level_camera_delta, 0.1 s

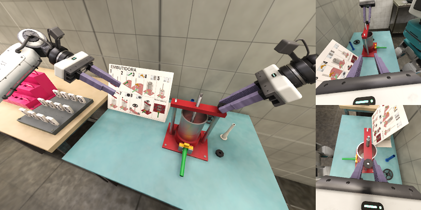R 247 271 286, -52 82 24, 42 0 91, 34. L -170 233 351, 82 57 -9, -11 0 -99, 45. Base. Camera 561, 0 68 73, 100 0 0

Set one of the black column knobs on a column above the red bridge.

R501500500500500500520 L500500500 B500500500
